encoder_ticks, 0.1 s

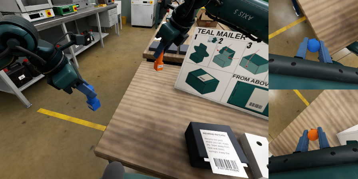R joints 103 45 -80 95 -87 83 16, 541 -171 210, 37 25 -90, 58 -82 1, 24. L joints 79 44 -60 118 -90 87 7, 424 88 150, 19 -42 -89, -91 -42 0, 28. Torso joints 270. Base. Camera 113 -12 407, 75 -11 -65, -14 -99 0
3216,2563,1142,3128,1059,2995,2229,24,2952,2544,1371,3388,1029,3034,2126,28,270,0,0,2048

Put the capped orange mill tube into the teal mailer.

3256,2540,1184,3112,1129,3050,2166,1,2947,2625,1421,3359,1125,3069,1955,0,270,0,0,2048
